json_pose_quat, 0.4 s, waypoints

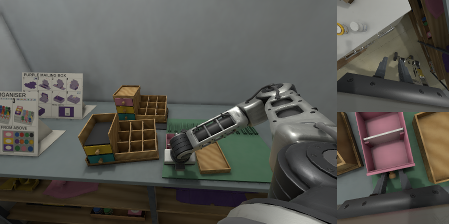R 359 -351 865, 29 -27 -92, -68 -73 0, 32. L 400 341 1158, 0 0 -100, 0 -100 0, 30. Base. Head -43 31. Camera 106 -61 1360, 63 -58 -52, -68 -73 0
{"right": {"position": [0.359, -0.351, 0.865], "rotation": [0.075, 0.911, -0.359, 0.189], "gripper": 0.032}, "left": {"position": [0.400, 0.341, 1.158], "rotation": [0.001, 1.000, -0.002, 0.000], "gripper": 0.030}, "base": [0.000, 0.000, 0.000], "head": [-0.745, 0.549]}

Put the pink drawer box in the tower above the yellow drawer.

{"right": {"position": [0.359, -0.350, 0.867], "rotation": [0.075, 0.911, -0.359, 0.190], "gripper": 0.000}, "head": [-0.744, 0.550]}
